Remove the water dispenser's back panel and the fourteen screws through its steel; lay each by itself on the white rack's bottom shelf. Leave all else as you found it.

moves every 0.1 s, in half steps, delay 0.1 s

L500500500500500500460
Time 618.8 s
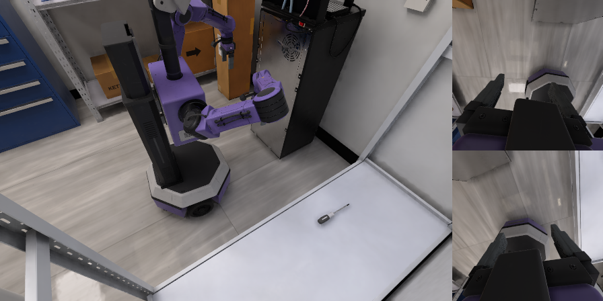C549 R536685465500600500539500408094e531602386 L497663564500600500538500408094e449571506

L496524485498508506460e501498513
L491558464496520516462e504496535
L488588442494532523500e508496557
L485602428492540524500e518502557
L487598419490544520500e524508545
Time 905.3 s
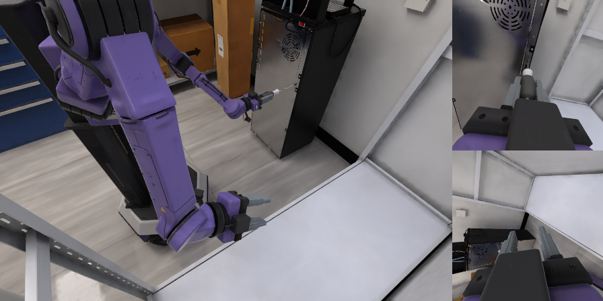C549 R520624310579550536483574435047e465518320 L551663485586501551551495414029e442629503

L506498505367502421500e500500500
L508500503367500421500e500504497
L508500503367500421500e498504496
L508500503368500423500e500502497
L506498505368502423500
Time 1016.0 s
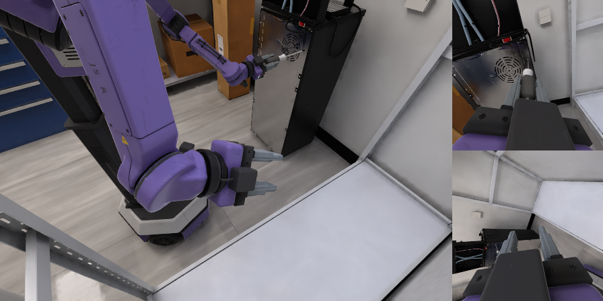C549 R520583310579550536483574435047e465477320 L551617485586501552546543423029e443586506

L506498505389500432500e497504498
L506498505376500426500e495504496
L506498505371500422500e497502498
L506498505370500421500e497502498
L506498505368500420500e497502498
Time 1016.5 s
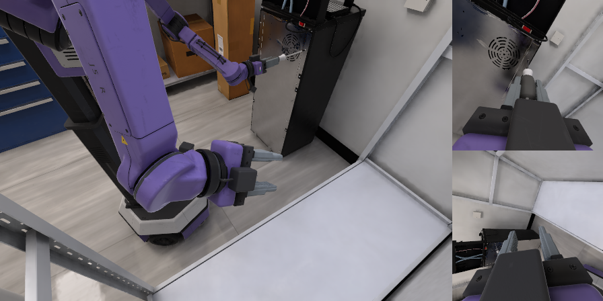C549 R520583310579550536483574435047e465477320 L551617485586501551547460421029e442587506

L506498505367500421500e498502499
L506498505367500421500e500502497
L506500505368500420500e500502497
L506500505368500420500e500502497
L506500505367500421500e500502497
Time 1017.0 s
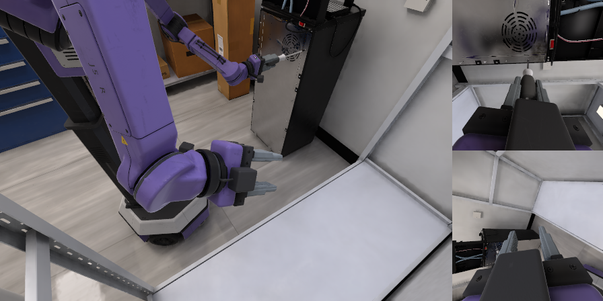C549 R520583310579550536483574435047e465477320 L551617485586500551507401489029e441587505

L506498505368500423500e500500497
L506498505368500423500e500500497
L506498505368500423500e501502496
L506500505367500421500e501502496
L506500505367500421500e501502496
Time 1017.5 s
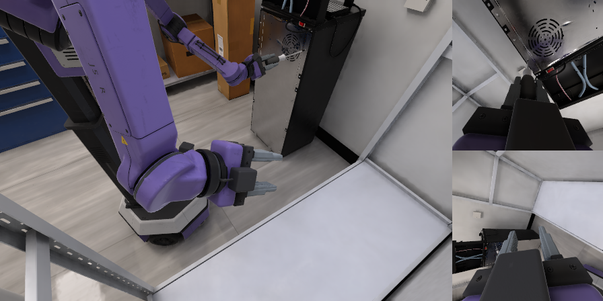C549 R520583310579550536483574435047e465477320 L551617485586500551460438567029e441588505

L506500505367500421500e501502496
L506500505367500421500e500502497
L506500505367500421500e509494504
L506500505367500421500e515488511
L506500505368502423500e513490509
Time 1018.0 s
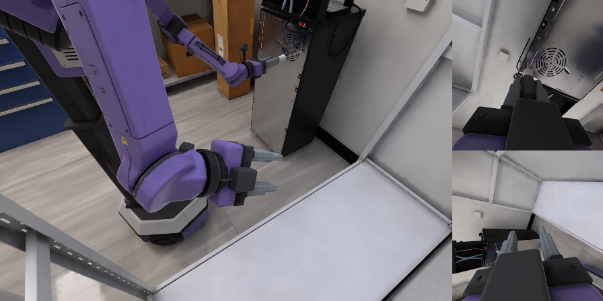C549 R520583310579550536483574435047e465477320 L550617485586499551452536580029e441588504

L506500505368502423500e506494505
L505498504375502427500e502498501
L502498501413500450500
L498498499460500476500
L497500498503500500500
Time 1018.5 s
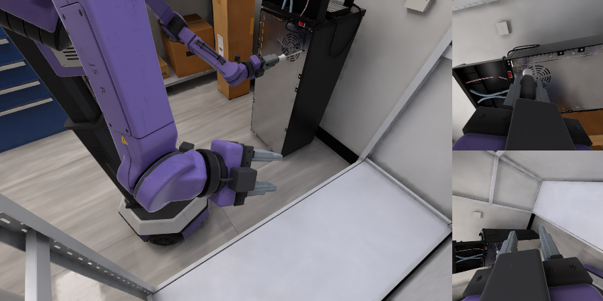C549 R520583310579550536483574435047e465477320 L550617485586500552484595527029e442587505

L498500499530500517500
L498498499561500534500
L498498499587500550500e500500500
L498498499606500562500
L500500500615500566500
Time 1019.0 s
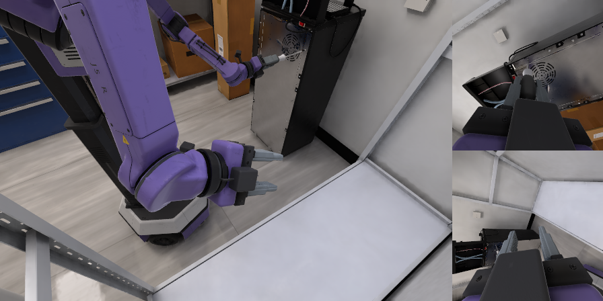C549 R520583310579550536483574435047e465477320 L550617485586500552467577555029e442587506

L500500500620500569500e502500501
L500500500620500569500
L500500500622500570500
L500498500620500569500e500498503
L500498500620500569500
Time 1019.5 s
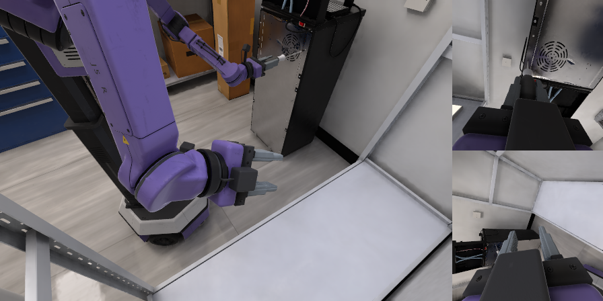C549 R520583310579550536483574435047e465477320 L550617485586499551449493586029e442587506

L500498500620500569500
L500498500622500570500e502498504
L502500501622500570500
L500500500622500570500e500500503
L502500501620500569500
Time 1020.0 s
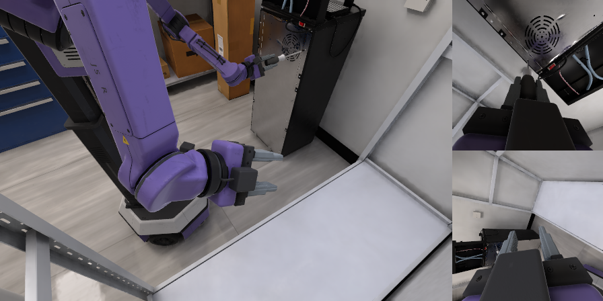C549 R520583310579550536483574435047e465477320 L550617485586500551473415545029e443586507

L500498500620500569500e502498501
L500498500620500569500
L500498500622500570500
L500500500622500570500e503496502
L500500500622500570500
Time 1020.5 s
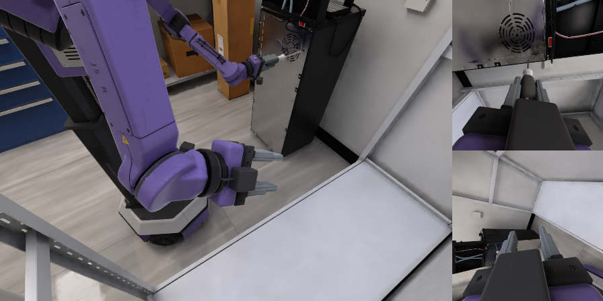C549 R520583310579550536483574435047e465477320 L550617485586500551521408466029e444585508

L500500500620500569500e502498501
L500498500620500569500
L500498500620500569500e503498502
L500498500622500570500
L502498501617500567500e503498502
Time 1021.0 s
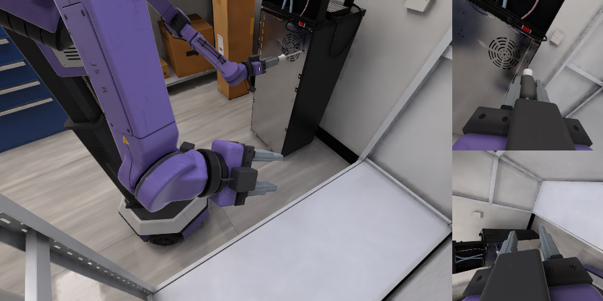C549 R520583310579550536483574435047e465477320 L550617485586501551550480416029e445585508

L503498502596500555500
L506500505570500540500
L506500505540500524500
hold
hold
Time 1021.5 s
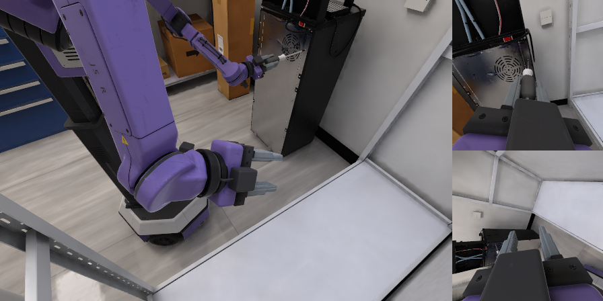C549 R520583310579550536483574435047e465477320 L551617485586501552547541422029e446584508

hold
hold
hold
L505498504460502476500
L506498505421502453500e495502496
L506498505390500433500e494504495
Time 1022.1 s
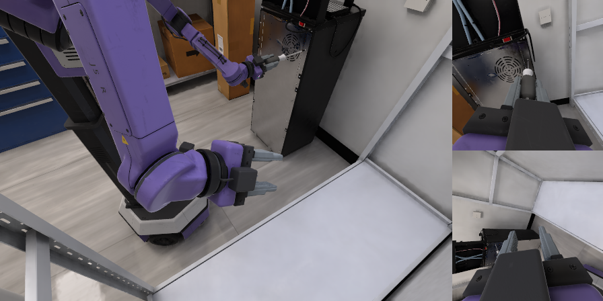C549 R520583310579550536483574435047e465477320 L550617485586501552547540421029e446584508

L506500505376500426500e494506495
L506500505371500422500e495504496
L506498505370500421500e495504496
L506498505367500421500e497502498
L506498505367500421500e497502498
